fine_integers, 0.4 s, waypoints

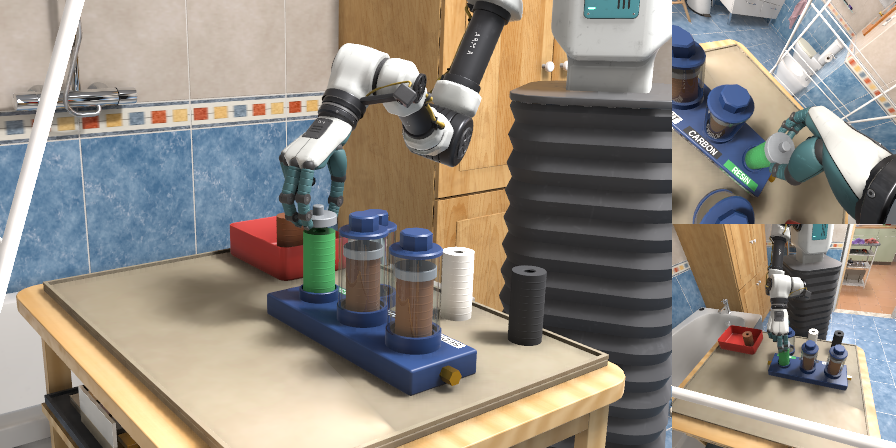R 500 -342 968, -1 0 -100, 94 -34 -1, 44, tips 15 17 124, 24 77 125, 6 77 125, -10 42 56, -22 41 51. Base. Camera 1510 112 1244, -89 -38 -25, -39 92 0
50010,-34211,96786,-25648,-18072,67,4448,1458,1719,12449,2417,7677,12529,590,7657,12497,-994,4214,5638,-2154,4137,5121,0,0,0

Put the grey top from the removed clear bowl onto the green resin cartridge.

49871,-34144,95720,-25721,-17953,-245,2973,1875,5539,11221,2220,5555,12046,588,5724,11898,-1044,4165,5684,-2094,4085,5148,-3,-9,1
